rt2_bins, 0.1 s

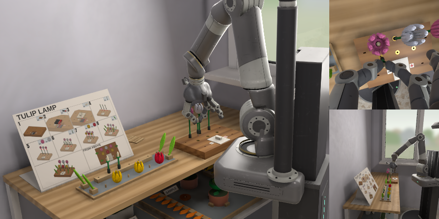R 393 -258 933, 11 -21 -97, -60 -80 11, 1, tips 0 -13 175, 30 95 176, 0 11 177, -30 97 176. Base. Camera -342 1381 1608, 45 -83 -33, -89 -46 -6

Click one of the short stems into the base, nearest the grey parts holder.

0 128 129 125 128 128 128 255 128 128 128 128 128 128 128 128 128 128 128 128 128 128 128
